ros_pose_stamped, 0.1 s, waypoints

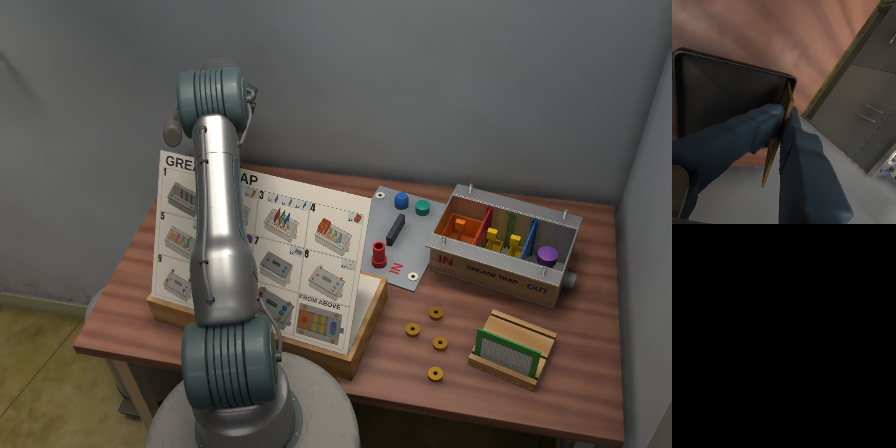R 716 48 93, 5 50 -86, 9 86 50, 2. Base. Camera -573 -78 1197, 69 -10 -72, -20 -98 -6
pose: {position: {x: 0.7163, y: 0.0483, z: 0.0926}, orientation: {x: 0.049, y: 0.964, z: 0.260, w: 0.013}}
gripper: {position: 0.0025}
base: {forward: 0.0000, left: 0.0000, turn_left: 0.000}

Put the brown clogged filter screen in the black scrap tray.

pose: {position: {x: 0.7167, y: 0.0468, z: 0.0778}, orientation: {x: 0.053, y: 0.964, z: 0.259, w: 0.018}}
gripper: {position: 0.0085}
base: {forward: 0.0009, left: -0.0004, turn_left: 0.000}
